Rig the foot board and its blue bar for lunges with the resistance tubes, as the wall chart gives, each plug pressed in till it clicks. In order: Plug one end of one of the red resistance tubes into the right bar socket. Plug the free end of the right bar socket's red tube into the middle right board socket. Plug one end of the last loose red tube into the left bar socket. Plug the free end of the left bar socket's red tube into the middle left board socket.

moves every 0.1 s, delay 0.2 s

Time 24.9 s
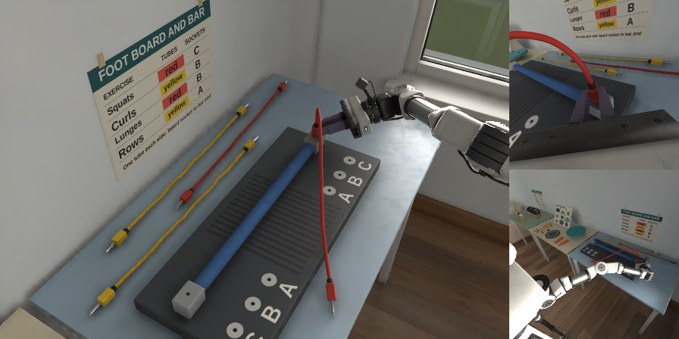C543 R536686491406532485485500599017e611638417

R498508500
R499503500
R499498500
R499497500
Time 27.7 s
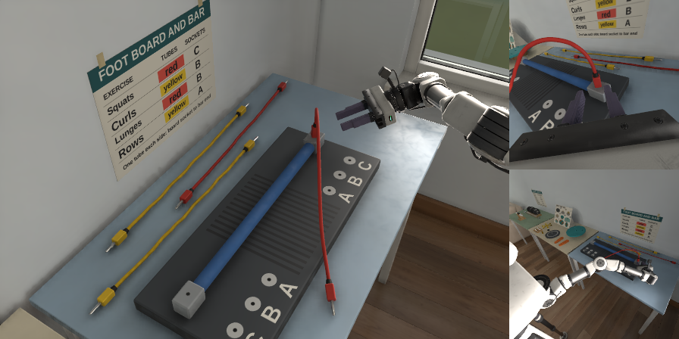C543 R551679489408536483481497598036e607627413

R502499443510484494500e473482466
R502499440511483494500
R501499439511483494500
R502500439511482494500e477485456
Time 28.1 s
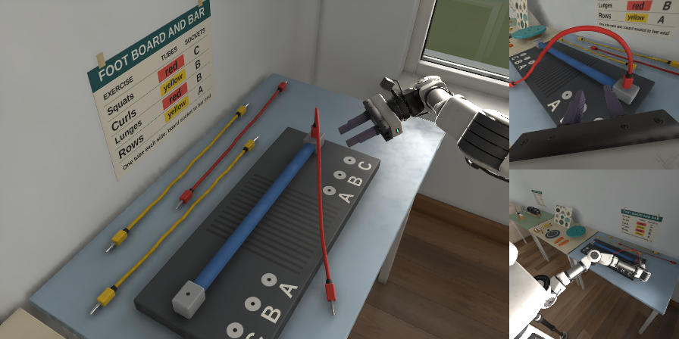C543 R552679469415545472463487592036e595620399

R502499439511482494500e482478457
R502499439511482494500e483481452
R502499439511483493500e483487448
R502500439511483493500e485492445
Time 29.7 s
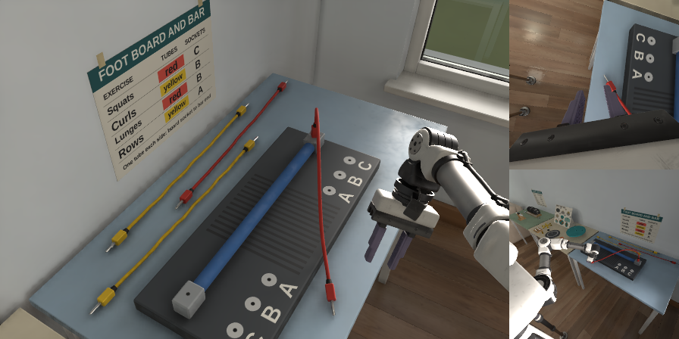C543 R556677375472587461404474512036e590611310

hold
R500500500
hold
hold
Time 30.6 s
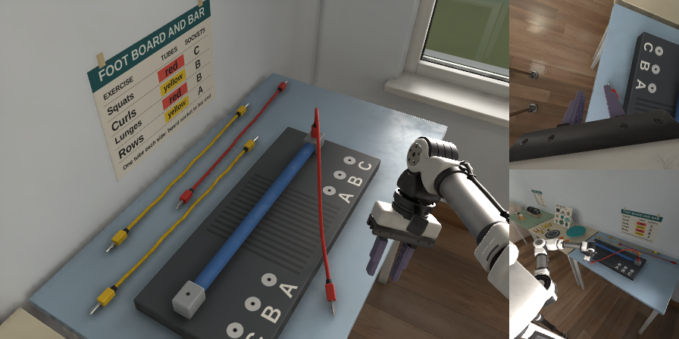C543 R553676374474589462404475508036e586611311

B560485500
B564483500
B566482500
B565483501
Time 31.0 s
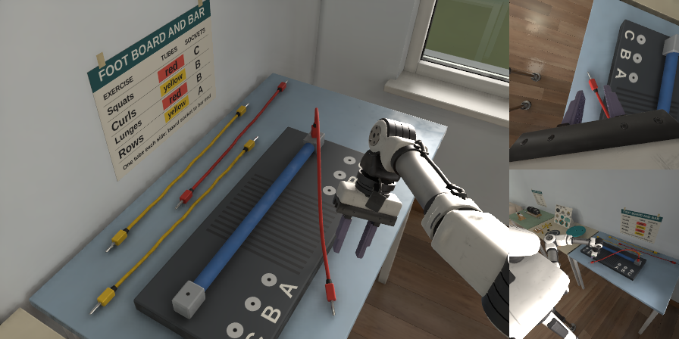C543 R537677389474589462404475508036e569611328

B561484501
B554486500
B545488500
B535491500
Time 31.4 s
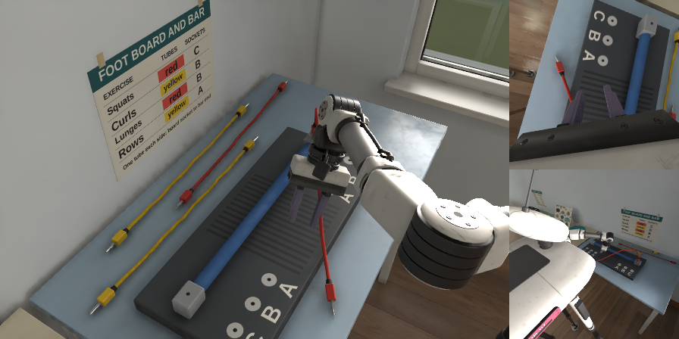C543 R517677408474589462403475508036e550611346

B523494500
hold
hold
hold
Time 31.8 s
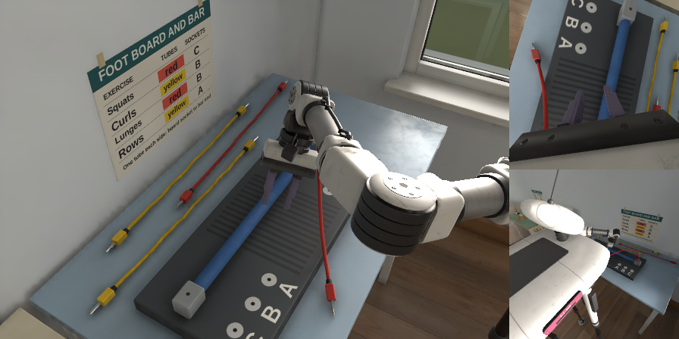C543 R507677417474589462403475508036e542611353

hold
hold
hold
hold
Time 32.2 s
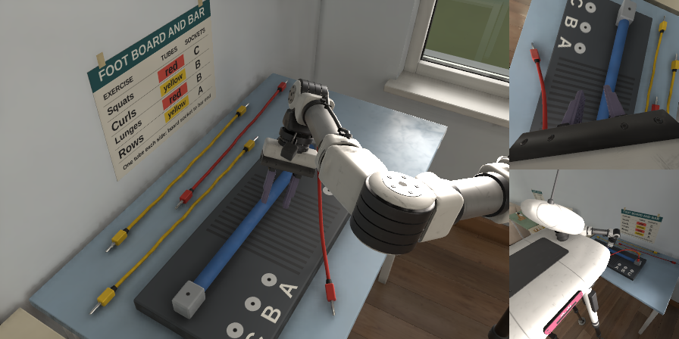C543 R508677417474589462404475508036e542611353

hold
hold
R503501496501499500500
R507502491502497499500
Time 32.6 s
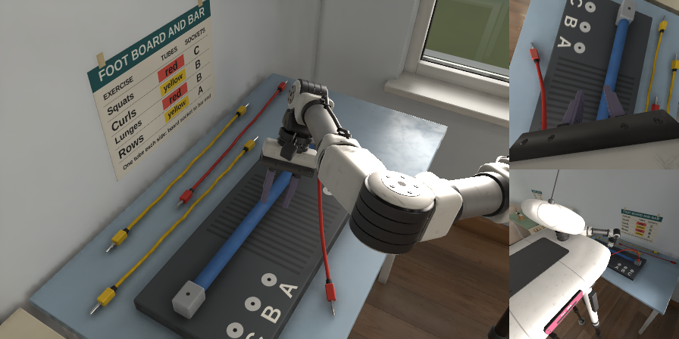C543 R507677417474589462404475508036e542611353

R514505482504494498500
R520507474506490496500
R526509465509487496500e527509458
R530511460510485495500e535511451
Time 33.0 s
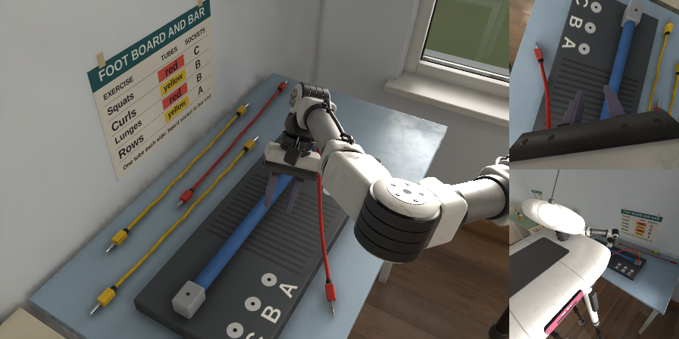C543 R511678412478590464403476501036e546613345

R532511457510484495500e542513449
R532512457510483494500e546516452
R530512459510483495500e549516457
R528513463509482496500
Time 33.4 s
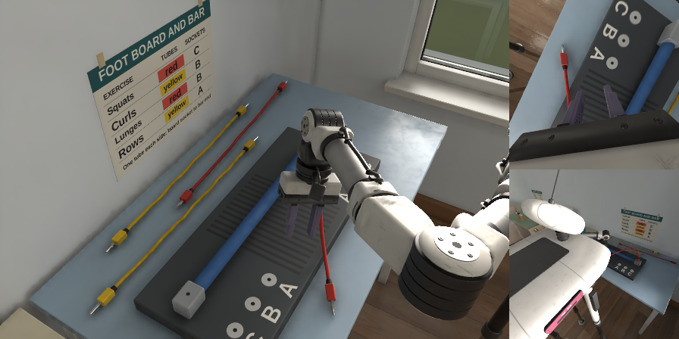C543 R524682396490596473404484478036e562618325

R522513471507481498500
R516513480505480499500
R508510489503480501500
R503507495501478502500
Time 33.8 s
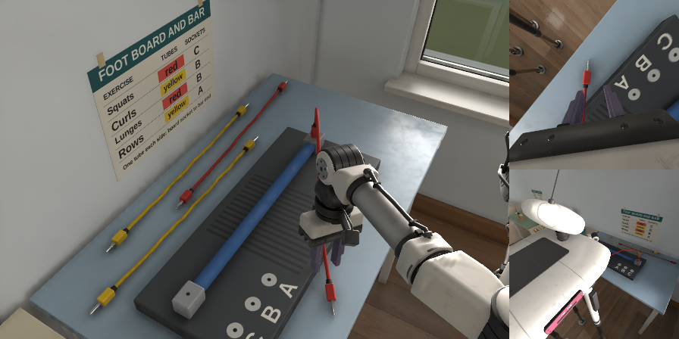C543 R534688382500599484413492452036e579625313

R501504499500467504500e500499501
R500502500499455506500e499497500
R500500500499449507500
R500499500499447508500e500499499
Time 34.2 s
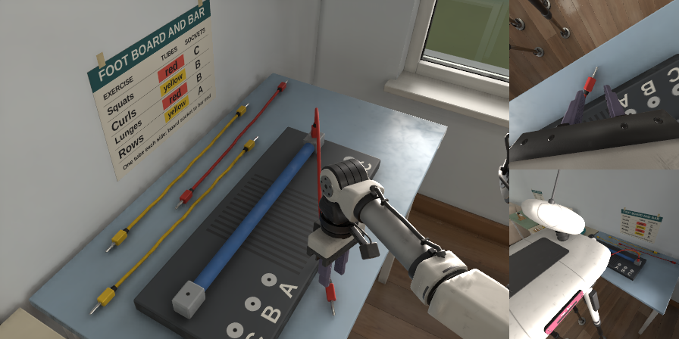C543 R535690380501599486439490422036e581625312

R500500500500447508500
R500500500500447508500e501498500
R500500500500447508500
R500500500500447507500
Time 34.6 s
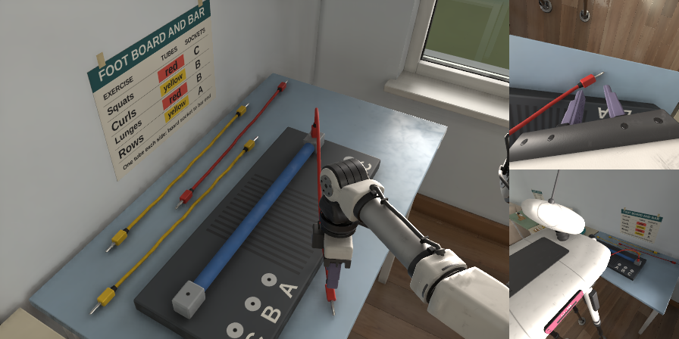C543 R535690380501599486509486401036e581625312

R500500500500447507500e500498500
R500500500500447508500
R500500500499447508500
R500500500500448508500e500498501
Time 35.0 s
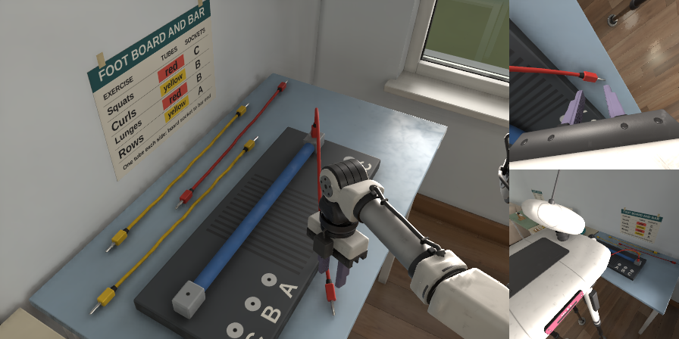C543 R535690380501599486575489434036e581625312

R500500500500455506500
R500500500500464505500
R500500500500479503500
hold
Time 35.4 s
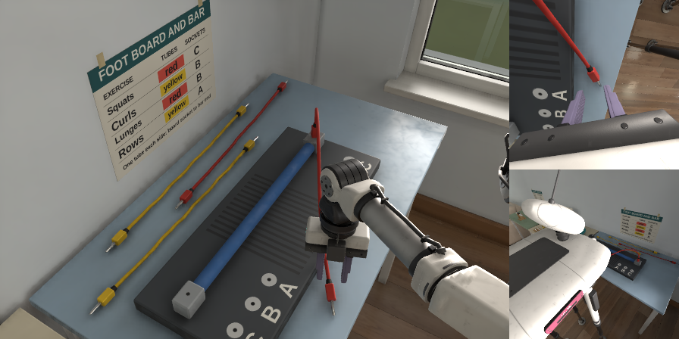C543 R536690380501599486600498496036e581625312

hold
hold
hold
R500504500499501498500
R501510500497501496500
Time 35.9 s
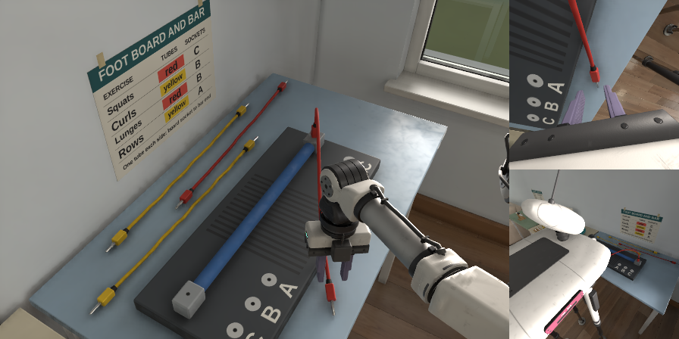C543 R536690380501599486600500508036e581625312

R502518501495502493500
R502524501494503490500
R502526502494503491500
R502524502496503493500e481507512
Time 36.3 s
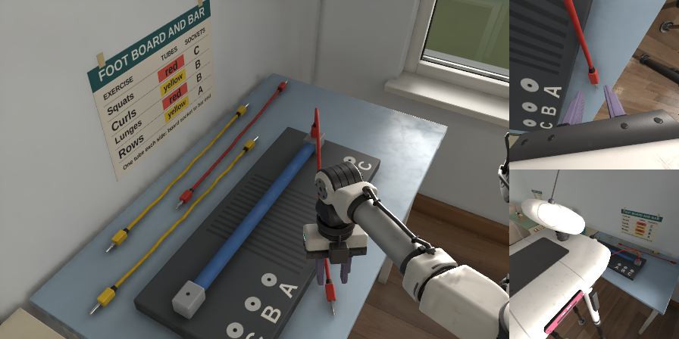C543 R536695380508598481600493506036e575627315

R502519502
R501514502499500499500
R501509502
R500506501
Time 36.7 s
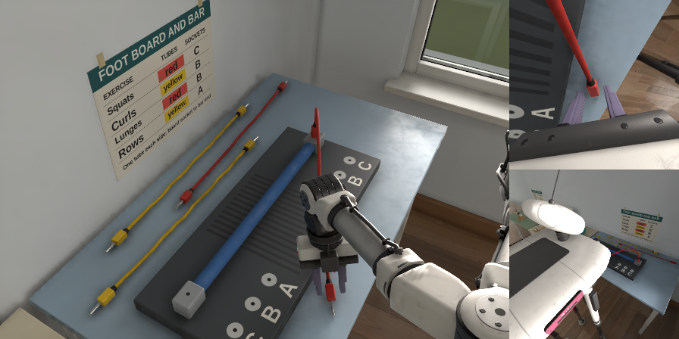C543 R537704381515596476599485504036e569630318

R500503500
hold
hold
R500500500500500500464
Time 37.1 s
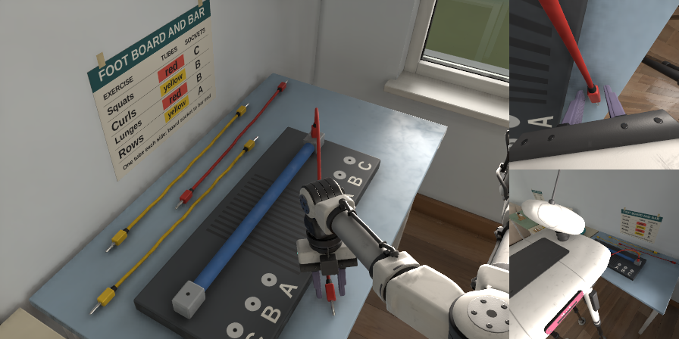C543 R537707382515596475599485504036e569631319

hold
hold
hold
hold
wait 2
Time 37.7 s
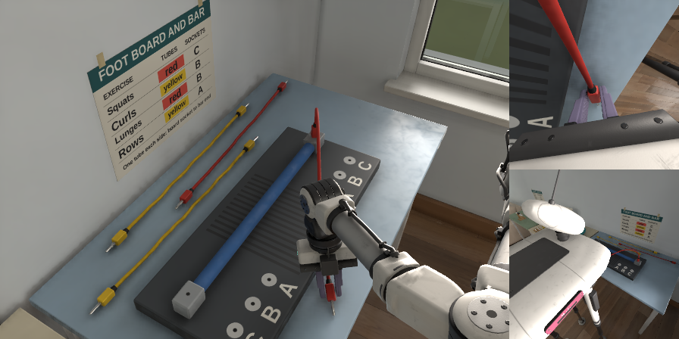C543 R537707382515596475599485504017e569630319

hold
R500496500
R500491500501501500500
R501483502503501500500
R501477505505501499500
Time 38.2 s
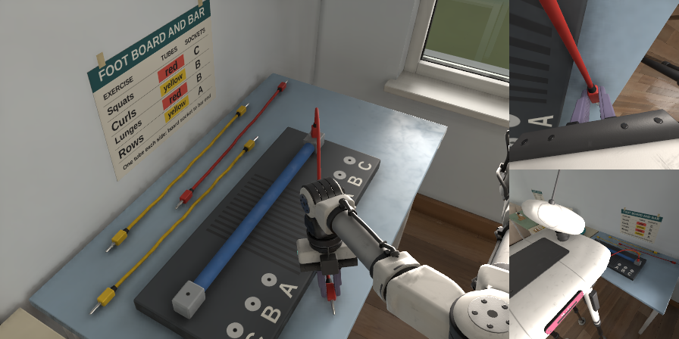C543 R537705382515596476599485504017e569630318

R503474514508501499500
R506475524512502499500
R509480537516502499500e501506499
R511484546518503499500
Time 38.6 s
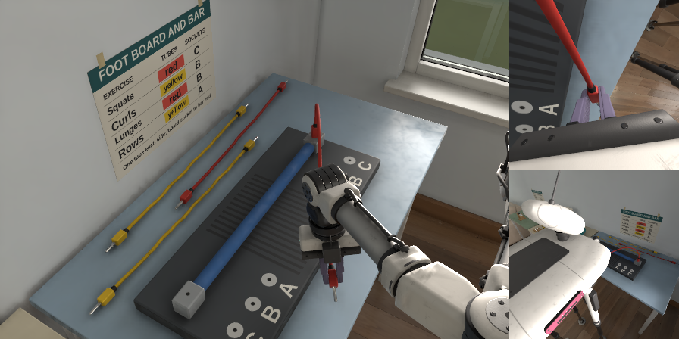C543 R538695387516598486599484500017e572629317

R512487552519503499500
R512488553520503499500
R512488553521503499500
R513488553521504499500e490524509
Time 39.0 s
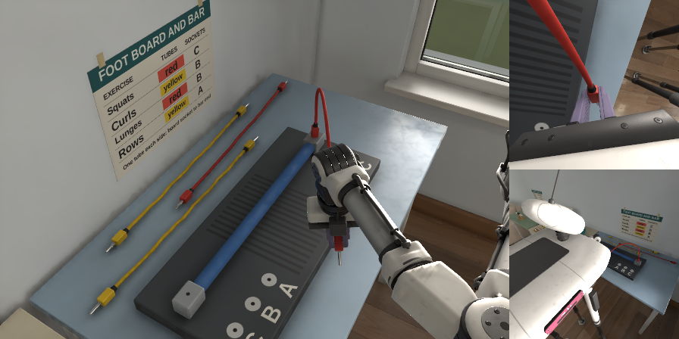C543 R543689407516598511598484492017e569635318

R512488552520504499500
R512489550520503499500
R511490547521503499500
R510491544521503499500
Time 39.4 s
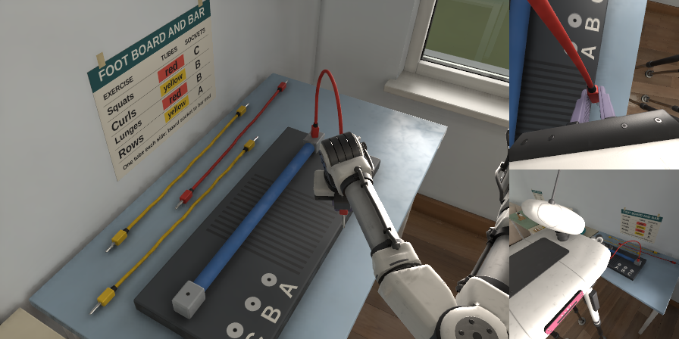C543 R547684428519591537598487483017e565646322

R509491542520503499500
R508492540520503499500
R508493539520504499500e500535514
R508494538520503499500e502535515
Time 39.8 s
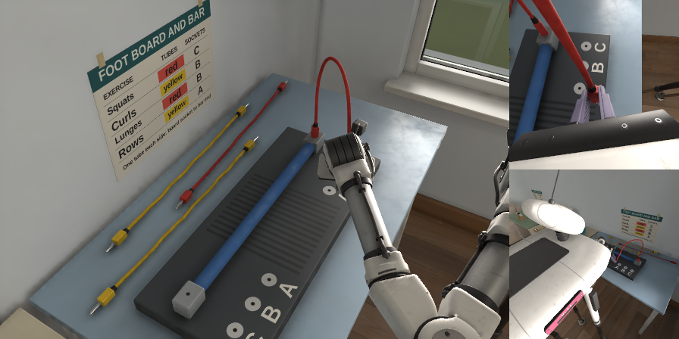C543 R551681445522577560597492475017e563660327

R508495536519503499500e503534516
R507498532517502499500
R505502524513502499500
R504506516509501500500
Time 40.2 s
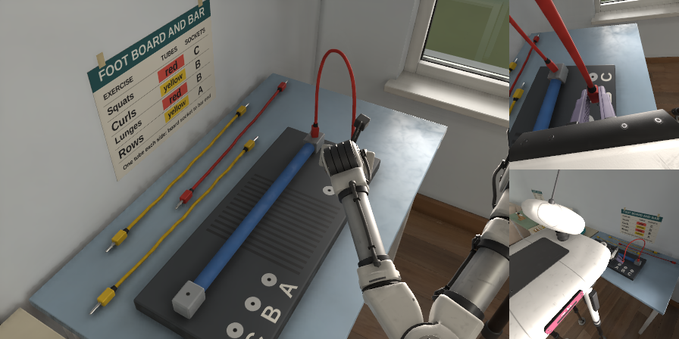C543 R554679460526558577595498470017e564674334

R502507509
R501507503
hold
hold
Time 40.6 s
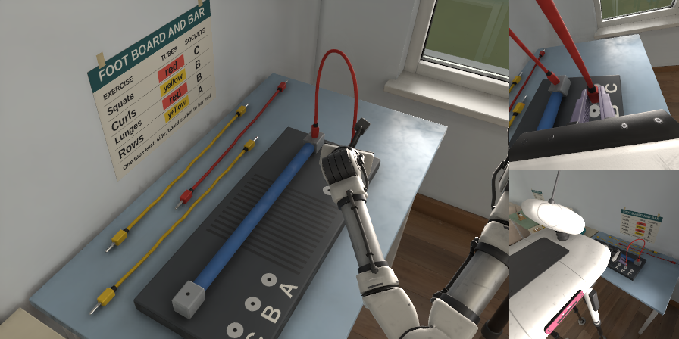C543 R555682465527552581595500469017e567680336

hold
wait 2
R497503500
R495506501501501499500
R492510501
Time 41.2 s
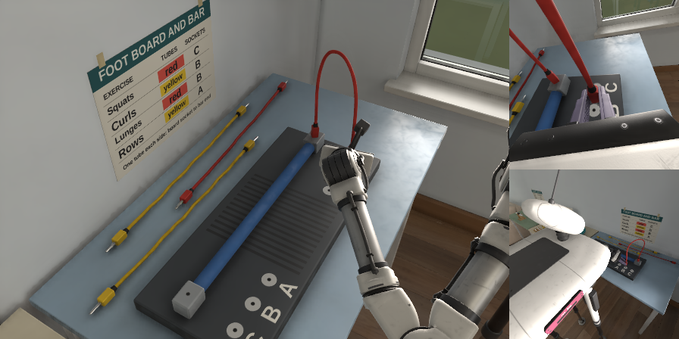C543 R555682465527552581595500469017e567680336

R491512502501500500500
R493512502
R496511502
R498510501
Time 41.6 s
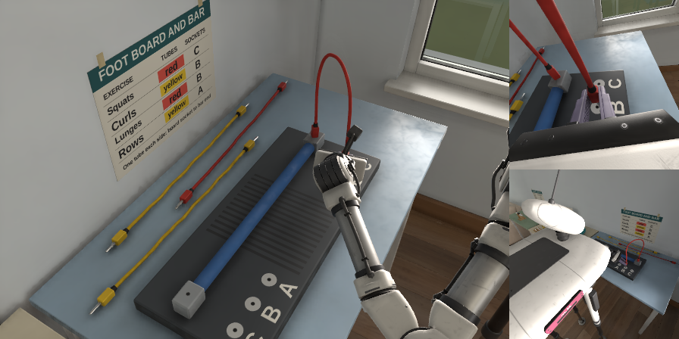C543 R552687465528550582595500468017e568683337

R499509501
R500507500
R500506500
R500503500500500500500
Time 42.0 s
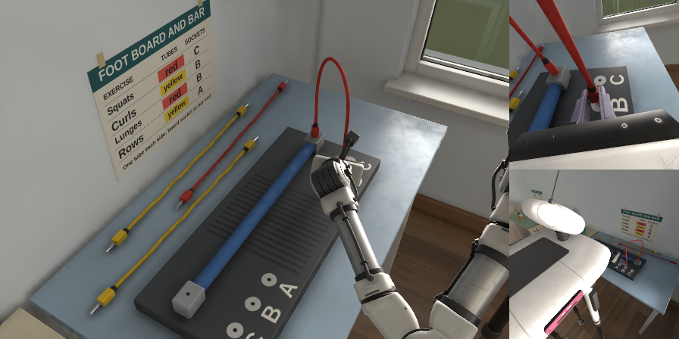C543 R551690466528550582595500468017e569685338

hold
hold
R500503500
R500506500
R500511500
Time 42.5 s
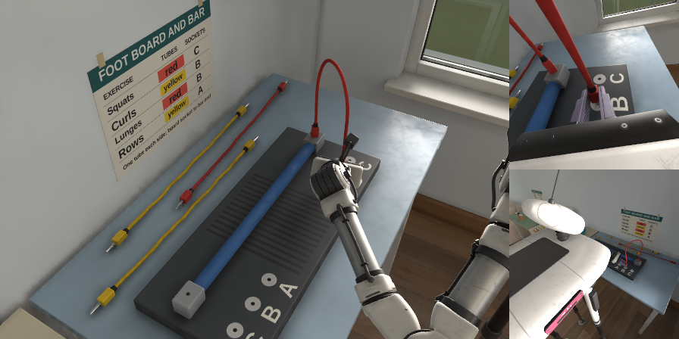C543 R551691466528550582595500468017e570685338

R500515500
R500517500
R500519500
R500518501
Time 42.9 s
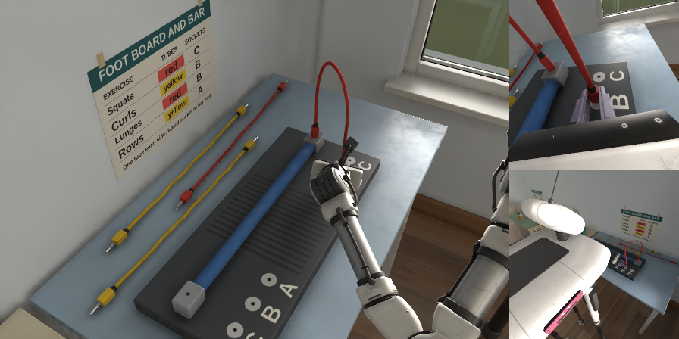C543 R551694466527549583595500468017e572687338

R500515500
hold
hold
R500511501e496496499
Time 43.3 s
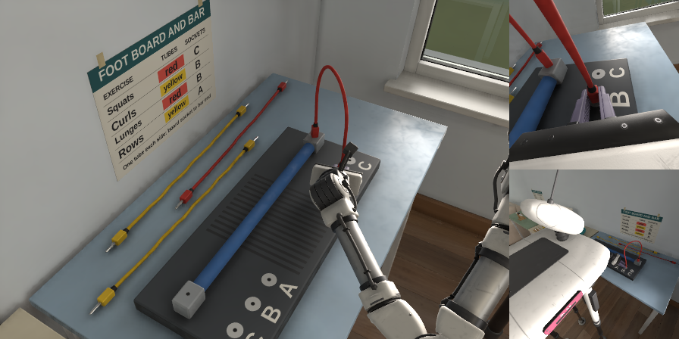C543 R551696466527548584595501469017e574689338

R500506501e494494499
R500501501e493494500
R500497501e493495500
R500496500e495495500
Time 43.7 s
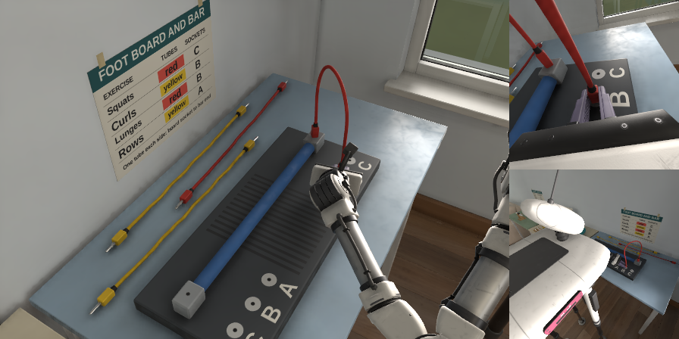C543 R551696466527548583595501469017e573688338

Re498497499
hold
hold
R500496500501500500519
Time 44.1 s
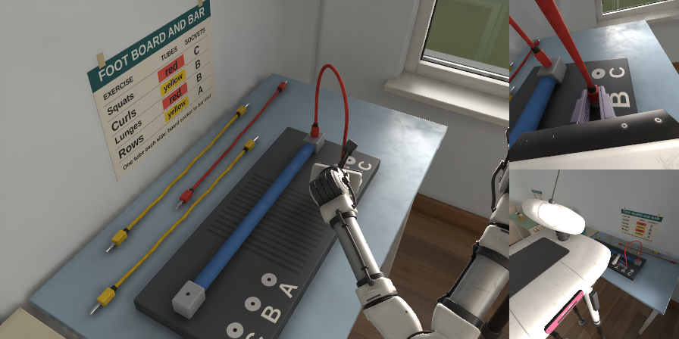C543 R551696466528551582595500468017e571687338

hold
hold
R500498499
hold
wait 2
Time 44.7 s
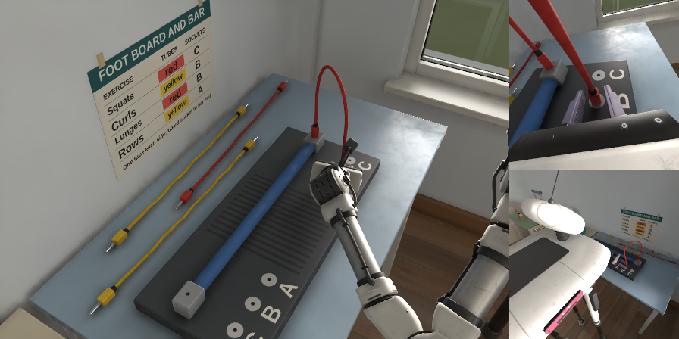C543 R551695466528550582595500468036e571686338

hold
R499499497
R497496493
R495492486
R493488480
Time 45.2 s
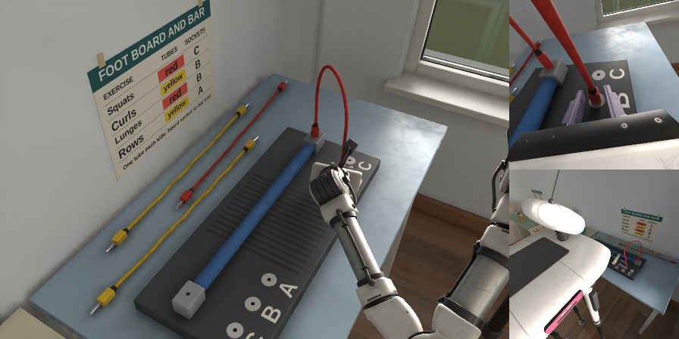C543 R551695465528550582595500468036e572686337

R489485473498500501500
R485483468496500502500
R480484465492501503500e496473483
R475487465489502504500e488465485
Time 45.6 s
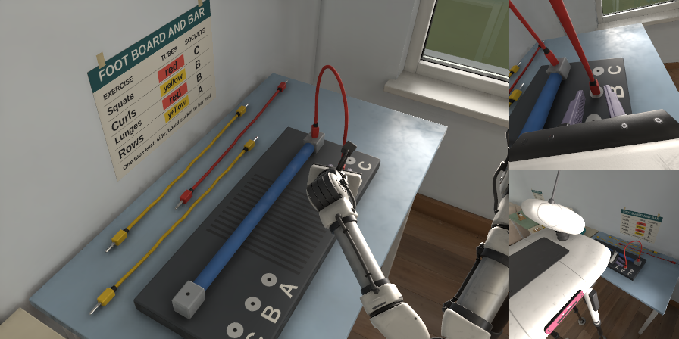C543 R548690456527552581595500468036e574682331

R468491469485502506500
R464494477483502507500
R459497488482502508500
R456501498482502508500
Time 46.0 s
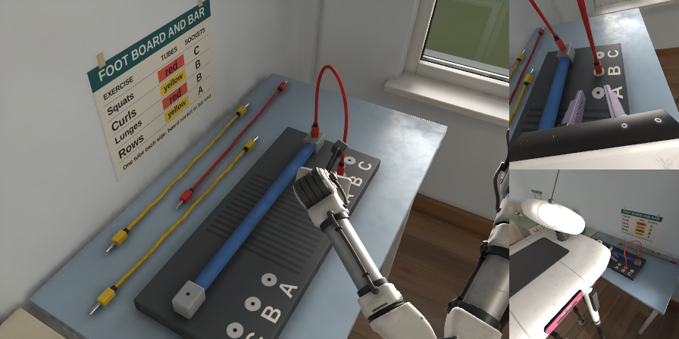C543 R537685442525566571594501466036e567667328

R455503504482501508500
R454503507481501509500e461458530
R454503507481502509500e464459534
R453504508482502509500e468463537
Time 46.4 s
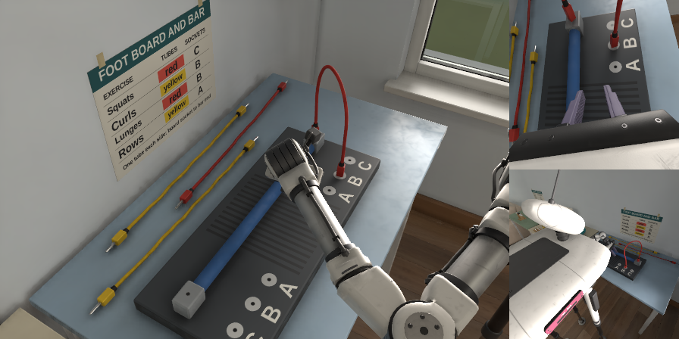C543 R519685441518584551593502463036e551650337

R453505508482502508500
R453505507481501508500
R454504507481501509500
R454504507482502509500e481476548
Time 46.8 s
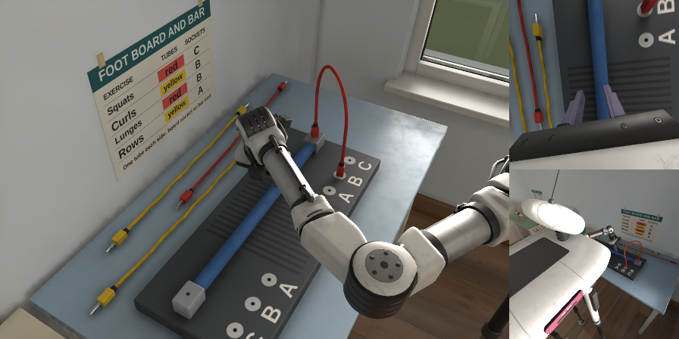C543 R500686444510596527591502460036e538637354

R453504507482502509500e483479552
R452505507481502509500e486484556
R453505507481502509500e490487558
R454506507482502509500
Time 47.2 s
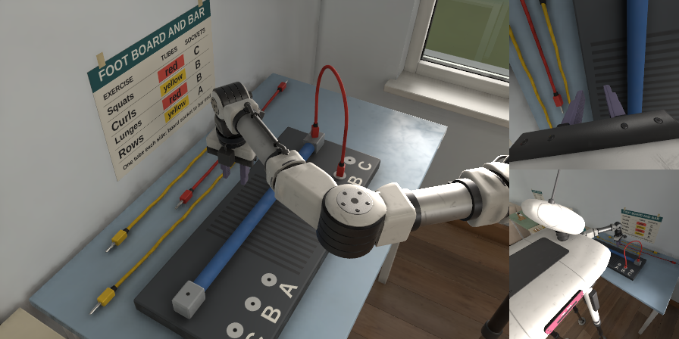C543 R481687447499600502590502457036e531629375

R455506507483502509500
R459507506483502508500
R466509504486501507500
R475510503490501505500
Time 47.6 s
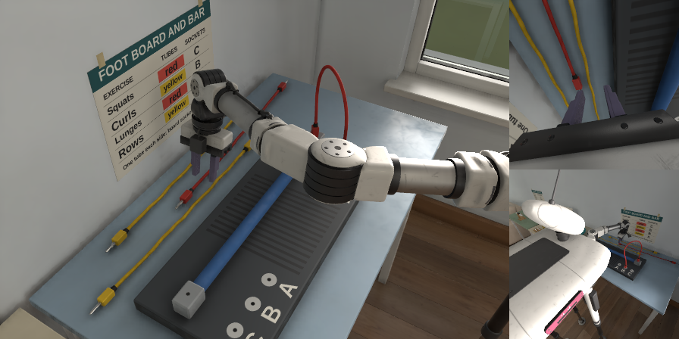C543 R463689450488597478589500454036e530628400

R486510501494501503500
R494508500
R498506499
hold
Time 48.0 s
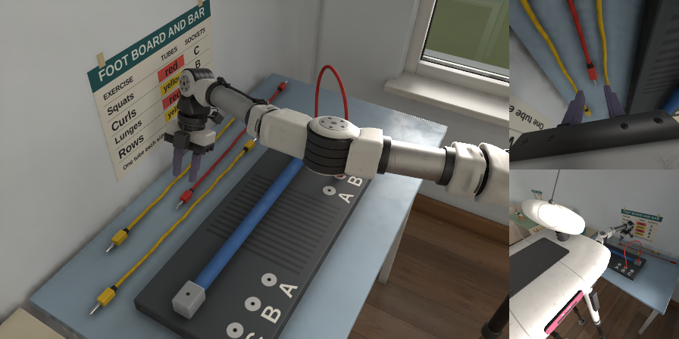C543 R454692452483592466588499453036e531631412

hold
hold
hold
R500505500500500500494
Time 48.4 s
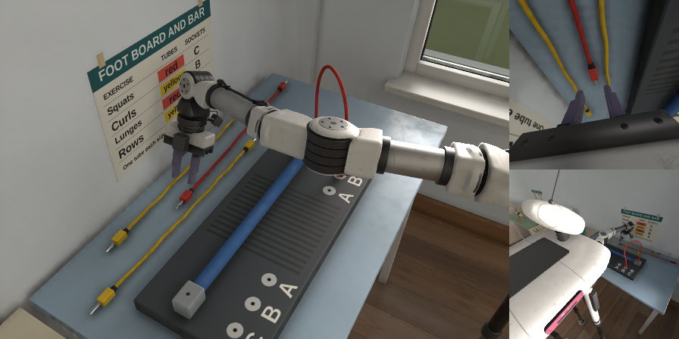C543 R454693452482592466588500453036e531631412

R501510500501500500500
R501517500502499499500
R501521499502499499500e499508497
R501523499502499499500e500508499
R501521499
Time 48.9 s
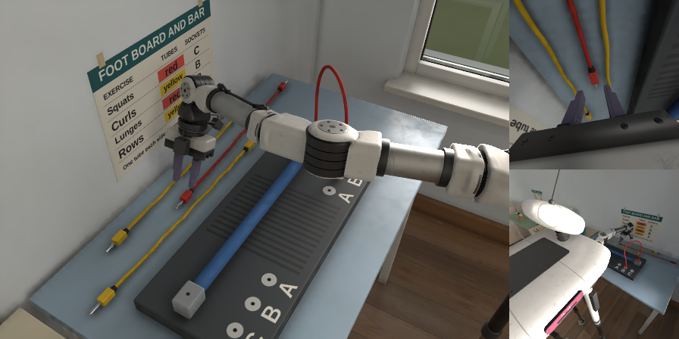C543 R454698451483593467589500454030e531634411

R501517500
R501513501
R500509501
R500506500
